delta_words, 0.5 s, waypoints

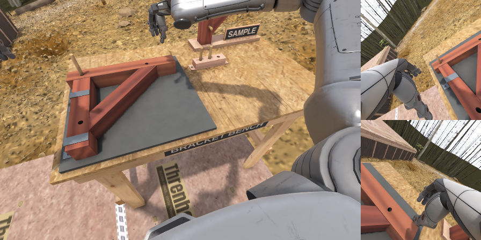R -89 297 667, -10 98 15, -56 -18 81, 36, tips 14 25 134, 25 77 136, 6 77 135, -11 77 131. L -436 225 341, 0 100 0, 40 0 -92, 104, tips 9 10 133, 25 -112 135, 7 -113 135, -11 -113 131. Base. Head -23 52. Camera 482, 0 79 62, 100 0 0

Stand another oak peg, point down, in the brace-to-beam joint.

R right 186 down 22 away 64 tipaway 1 cw 5 tipleft 1 open 1t500500500i500500500m500500500r500500500 L right 1 B500500500 E500500
